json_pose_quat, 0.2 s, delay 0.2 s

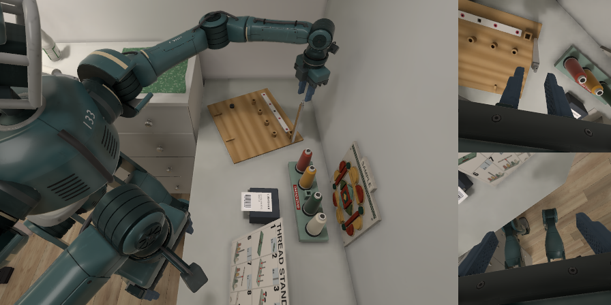R 399 -99 374, 0 0 -100, 0 -100 0, 110. L 501 537 269, 0 0 -100, 74 -67 0, 30. Base. Camera 553 -143 858, -26 51 -82, 91 41 -4
{"right": {"position": [0.399, -0.099, 0.374], "rotation": [0.000, -1.000, 0.000, 0.000], "gripper": 0.110}, "left": {"position": [0.501, 0.537, 0.269], "rotation": [0.002, -0.914, -0.406, 0.001], "gripper": 0.030}, "base": [0.000, 0.000, 0.000]}

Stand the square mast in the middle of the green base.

{"left": {"position": [0.501, 0.536, 0.238], "rotation": [0.000, -0.930, -0.367, 0.000]}}
